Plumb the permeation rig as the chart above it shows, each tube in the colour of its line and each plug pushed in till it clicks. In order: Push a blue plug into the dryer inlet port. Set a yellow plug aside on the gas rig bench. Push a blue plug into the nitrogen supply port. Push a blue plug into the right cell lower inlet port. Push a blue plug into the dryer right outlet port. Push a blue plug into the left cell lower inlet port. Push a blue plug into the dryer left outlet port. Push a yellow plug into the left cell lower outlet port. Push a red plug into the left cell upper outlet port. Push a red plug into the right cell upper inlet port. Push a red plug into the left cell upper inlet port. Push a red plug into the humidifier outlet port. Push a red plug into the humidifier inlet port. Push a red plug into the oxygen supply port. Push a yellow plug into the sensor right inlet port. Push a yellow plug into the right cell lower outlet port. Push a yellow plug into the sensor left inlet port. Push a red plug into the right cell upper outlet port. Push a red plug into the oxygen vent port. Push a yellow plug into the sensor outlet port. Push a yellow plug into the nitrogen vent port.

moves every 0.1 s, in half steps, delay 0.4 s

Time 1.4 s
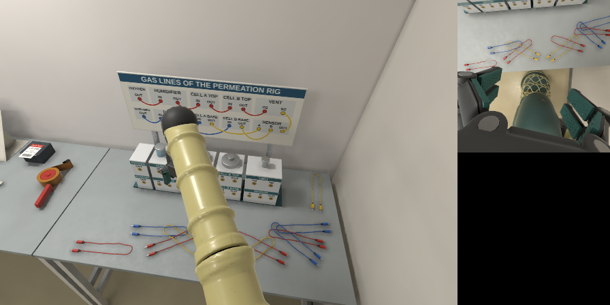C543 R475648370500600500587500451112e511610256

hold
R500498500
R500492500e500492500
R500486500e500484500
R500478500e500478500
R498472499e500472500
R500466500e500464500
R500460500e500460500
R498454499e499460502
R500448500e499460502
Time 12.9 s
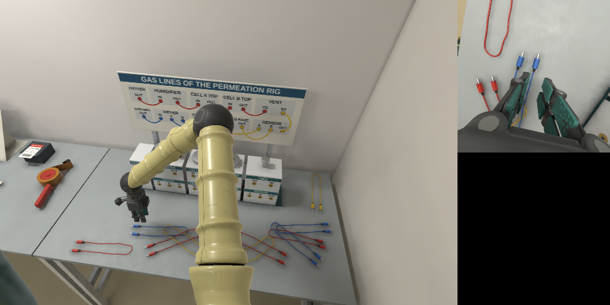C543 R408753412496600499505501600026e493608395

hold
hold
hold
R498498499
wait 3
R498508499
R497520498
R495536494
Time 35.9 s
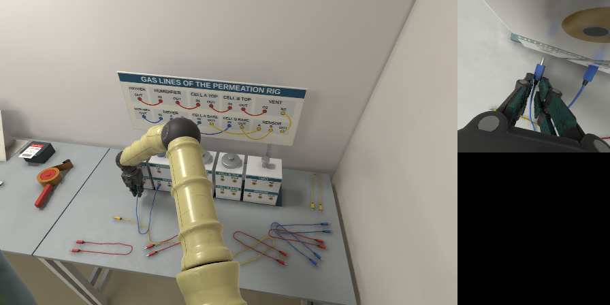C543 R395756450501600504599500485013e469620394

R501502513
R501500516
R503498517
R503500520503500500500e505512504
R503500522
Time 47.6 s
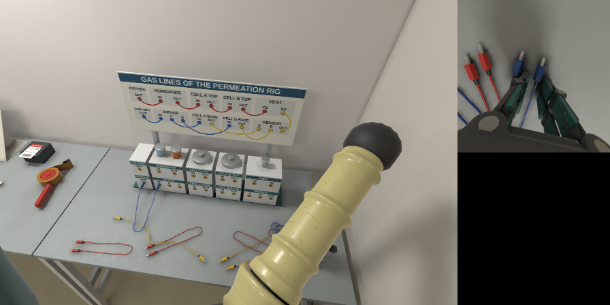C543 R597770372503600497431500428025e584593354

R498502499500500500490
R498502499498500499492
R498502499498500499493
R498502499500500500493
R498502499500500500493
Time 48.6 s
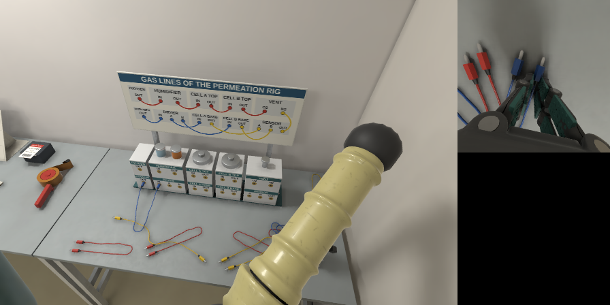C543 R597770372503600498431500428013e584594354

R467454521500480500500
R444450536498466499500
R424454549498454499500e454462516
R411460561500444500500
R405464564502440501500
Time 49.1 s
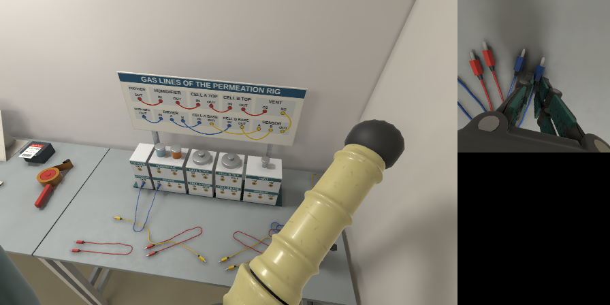C543 R596766373503600498433500425013e583590353

R403470565502436501500
R403478560500438500500e463492520
R401486556500438500500e463498523
R401494554502438501500
R400500545502438501500
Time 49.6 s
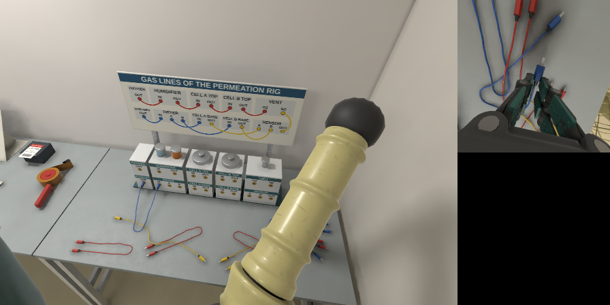C543 R576754387504600499473500404013e568579359

R392500542502436501500
R389500540502436501500e468514526
R390502541500436500500e478520523
R396504543499438502500e479524525
R401504544500438503500e485528524
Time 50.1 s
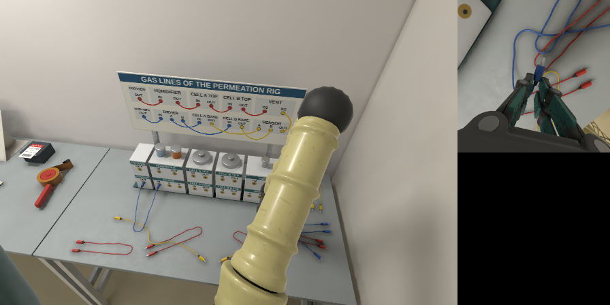C543 R548752403504600501532500405013e554578367

R401504546502438501500e488530523
R401504546502438501500
R417504548502448501500
R435506551502458501500
R460508550500472503500e508540516
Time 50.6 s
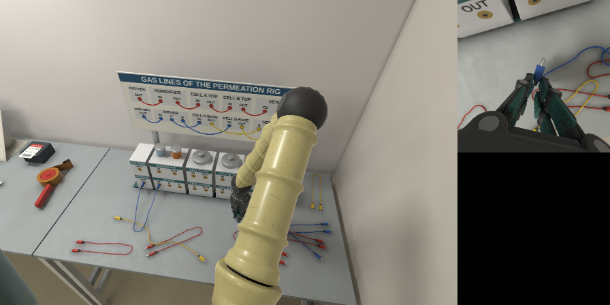C543 R522752414503600502577499436013e546584375

R481508543500484503500e514536511
R496506529502494501500e510524507
R499502519
R500500507
hold
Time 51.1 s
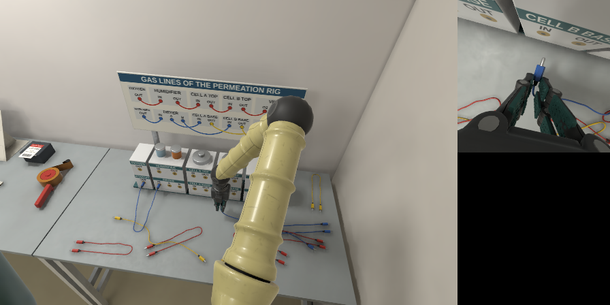C543 R499755429501600503598499482013e543594381

hold
R500500500
R500500500
hold
hold
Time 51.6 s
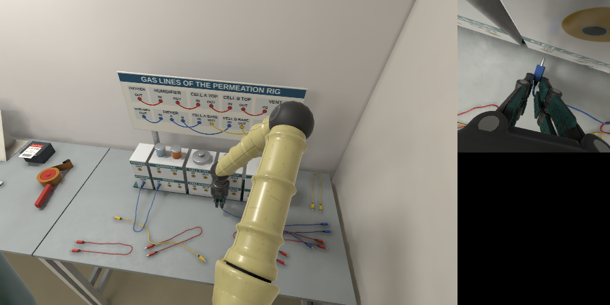C543 R499756434501600504599500484013e545597382

hold
hold
hold
hold
hold
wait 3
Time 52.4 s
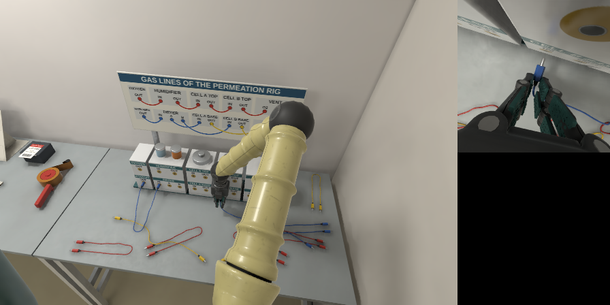C543 R499756434501600504599500484013e545597382

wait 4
R500500507497498500500
R501500516494498501500
R503500517
R504500515
R500500510508500499500
R500500507514500498500
R500500510511500498500
R501500513
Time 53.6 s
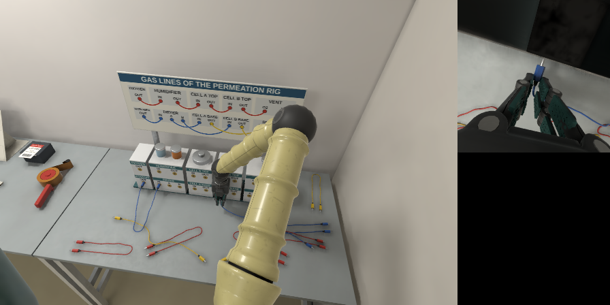C543 R500756437500600501599500485013e547600383

R501498518504500501500
R502498521
R503498520
R502500511e500500500
R501498506e497498500
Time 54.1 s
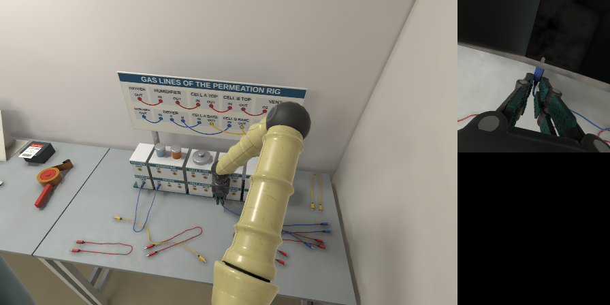C543 R500756439501600507599500485013e543599384

R498498499501500498500e498496499
R500498497e498496499
Re497498500
hold
hold
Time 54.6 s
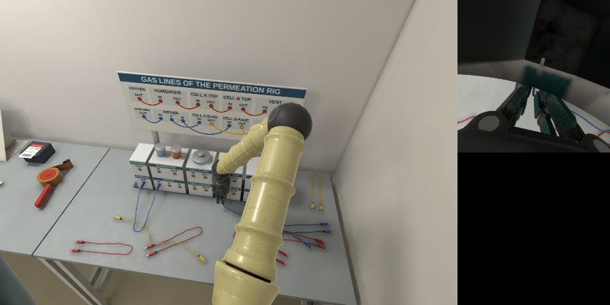C543 R500756440501600508599500486013e544599383

R498498499500500500514
R498498499500500500508
hold
hold
R500498497
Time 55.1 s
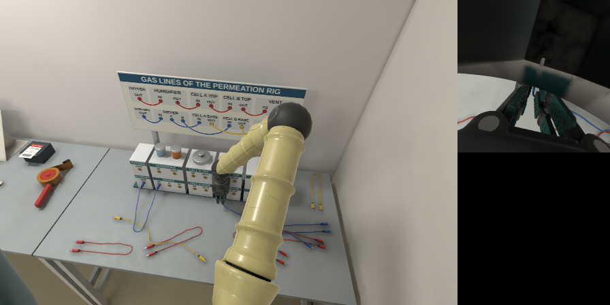C543 R500756440501600508599500486013e544599383

R499494492
R497486483
R504478471500506500500
R515472459500514500500
R534474448497528500500
R556478444496540499500e523460469
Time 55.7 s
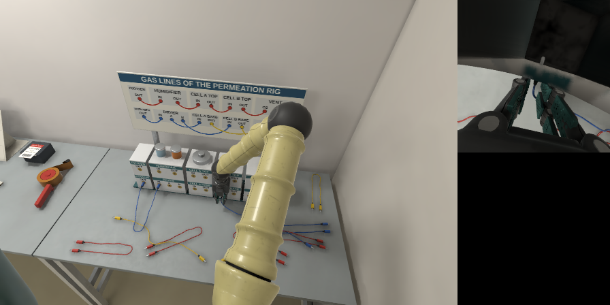C543 R500756439501600508599500486022e544598383

R576488447494552501500
R591496450495562504500
R598498455496566502500e541478468
R600498455494568501500
R600500455495566504500
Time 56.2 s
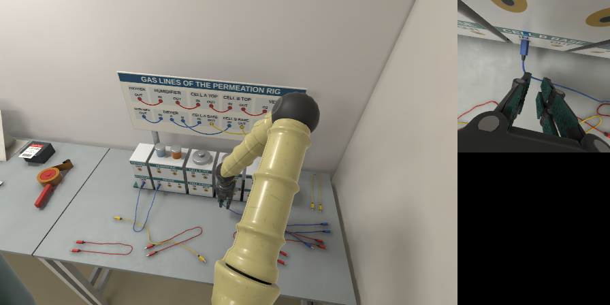C543 R505750429502600507596500470022e546588377

R603502454498566503500
R604504457496566502500e554496463
R604508460496566502500e564502460
R607512459498564503500
R610514459499566504500
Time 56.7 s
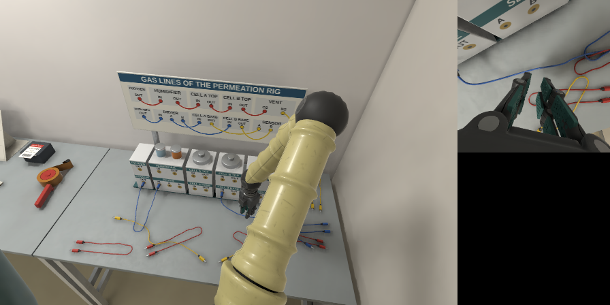C543 R534749415501600502557501418022e558582368

R610514459499566504500
R611514460500564503500e560512452
R608514461500562503500e557514453
R600516462500558503500e549516457
R581518468500546500500e538518468
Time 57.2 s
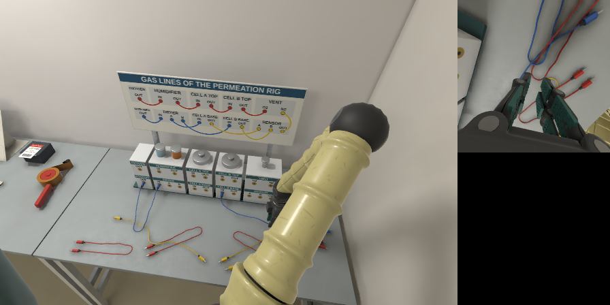C543 R560751404498600500504500400022e575583356

R559518477500532500500e527518480
R532514487500518500500e512512494
R512510494501508498500e503508502
hold
R496496499
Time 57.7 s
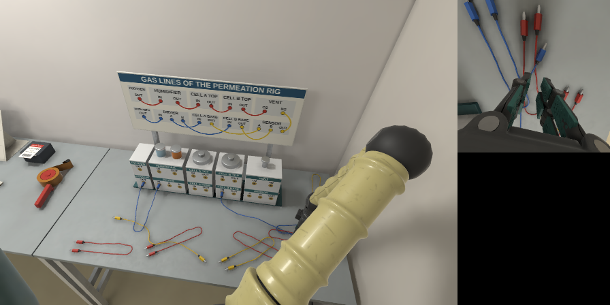C543 R589755393495600503448500415022e591588343

hold
hold
hold
hold
R494500498
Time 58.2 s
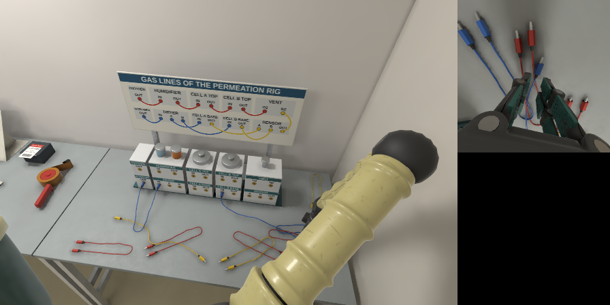C543 R597759391495600504438500422022e592589342

R496500499
R498500499
hold
R501504498
hold
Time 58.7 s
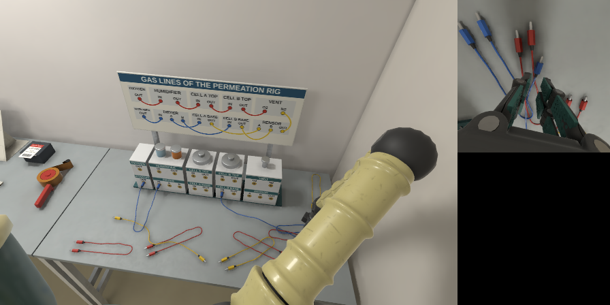C543 R596758391495600504438500422022e591588343

hold
hold
hold
hold
hold
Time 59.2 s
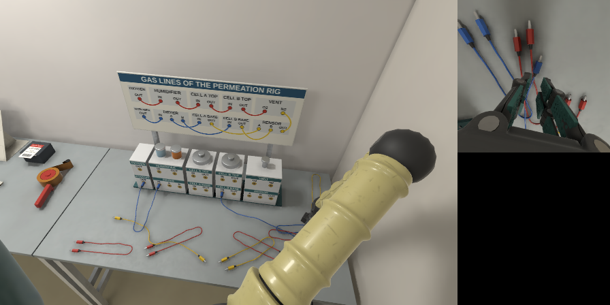C543 R596758390495600504438500422022e592589342

hold
hold
hold
hold
R494496498
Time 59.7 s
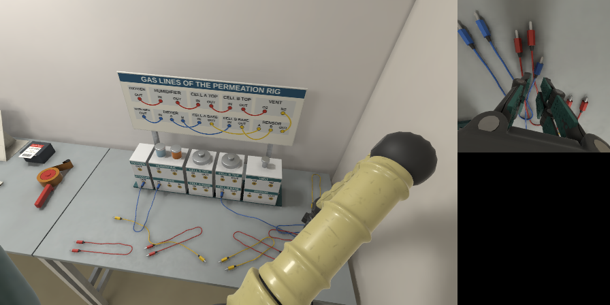C543 R596759390495600504438500422022e593590342

R492494497
R494494498
hold
hold
hold
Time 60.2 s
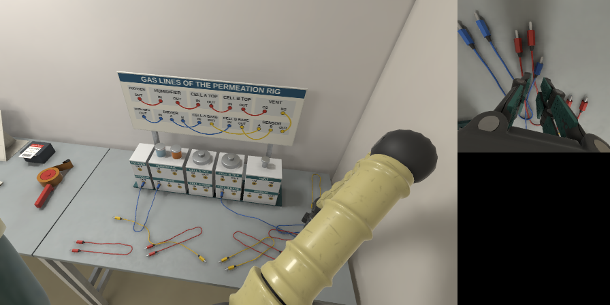C543 R596759390495600504438500422022e592589342

hold
hold
hold
hold
hold
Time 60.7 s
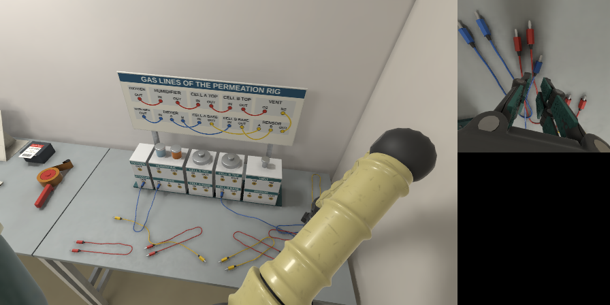C543 R596758390495600504438500422022e591588342

hold
R502502501
R503502502
hold
hold
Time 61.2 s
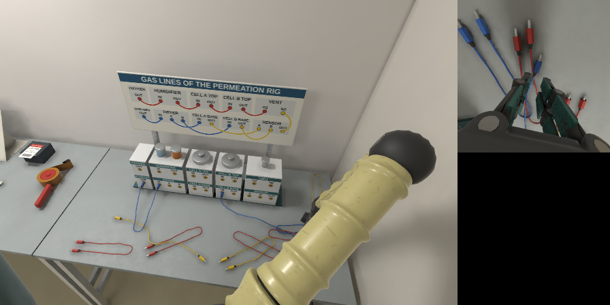C543 R595758390495600504438500422022e593589342

hold
hold
hold
hold
hold
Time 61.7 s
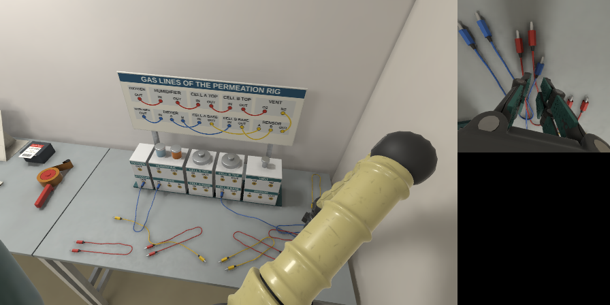C543 R597759391495600504438500422022e593590342

hold
R497498498
R495498496
hold
hold
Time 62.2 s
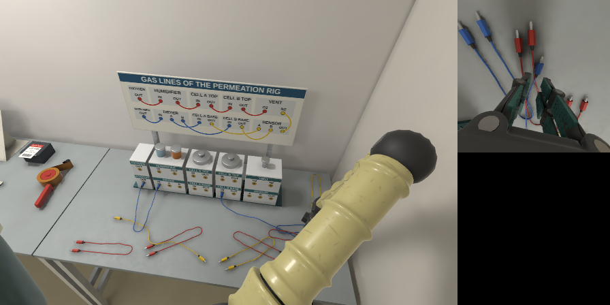C543 R596759391495600504438500422022e592589342

hold
R500512500
R500524500500502500500
R501538498
R500544497
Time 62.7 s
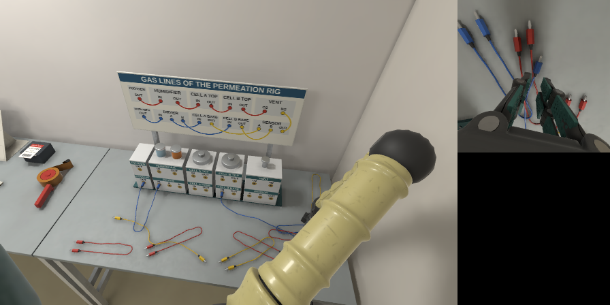C543 R596758390495600504438500422022e592589342

R497532498
R498516499
hold
R495498496
hold
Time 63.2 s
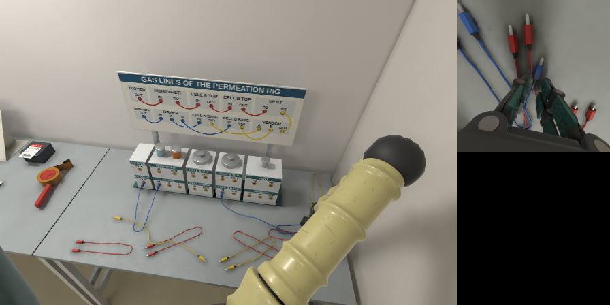C543 R596767390495600503437500422022e593596346

R494496498500500500495
hold
hold
hold
R497500498
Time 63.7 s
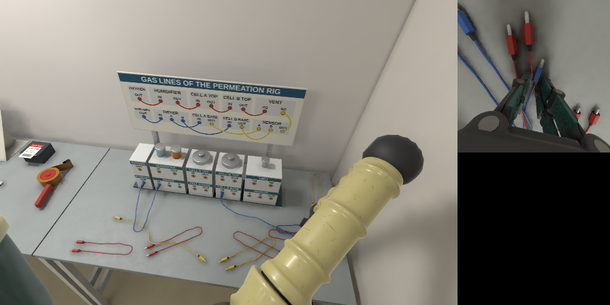C543 R596769390495600504437500422021e592596347

R493500490
R489500482
R488500479
R490502480
R492506487
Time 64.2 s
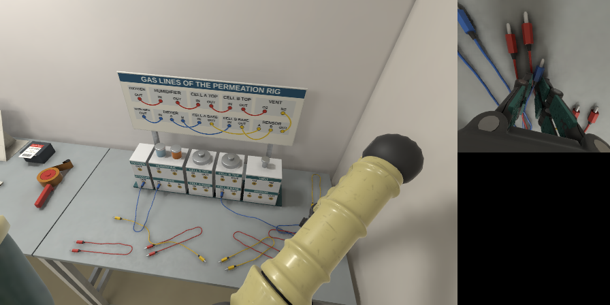C543 R596768390495600504437500422017e592596347

R496510495
Re514516495
hold
hold
hold
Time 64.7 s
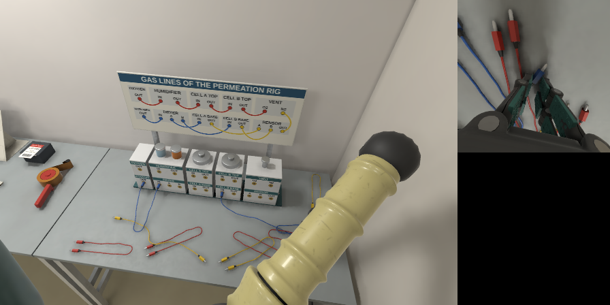C543 R593768386495600504437500422017e591595348

R502504501500500500491
R500502500500500500483
hold
hold
hold
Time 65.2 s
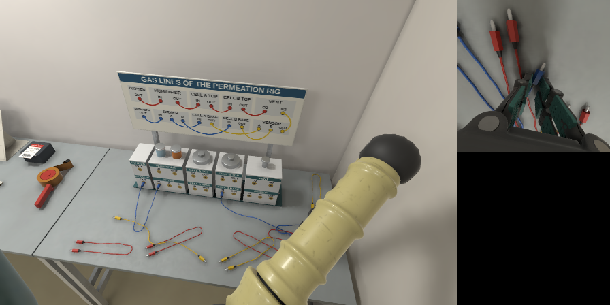C543 R593769386495600504437500422017e592596347

hold
R499498502500500500514
R498498499500500500507
R498498499
hold
hold
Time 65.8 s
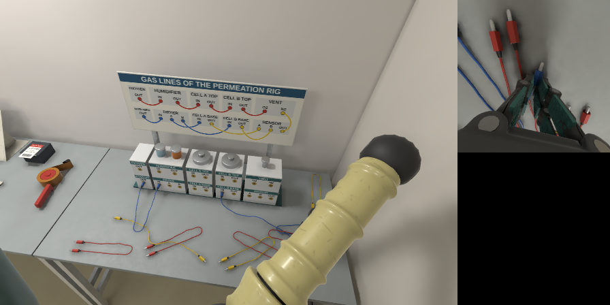C543 R593769386495600504437500422012e592597347

R495498504
R490498507
R491498506
hold
hold
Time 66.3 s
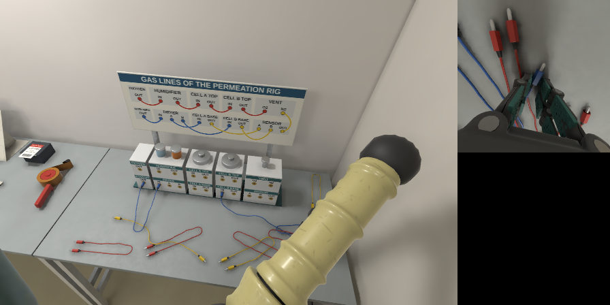C543 R593769386495600503437499422019e592597347

R500500497500500500481
R498500499
hold
hold
hold
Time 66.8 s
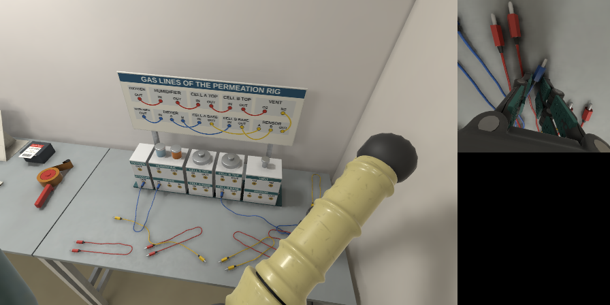C543 R592769387495600503437499422019e591597349

hold
hold
hold
R500498500
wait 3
R498488499
R496476499e497480490
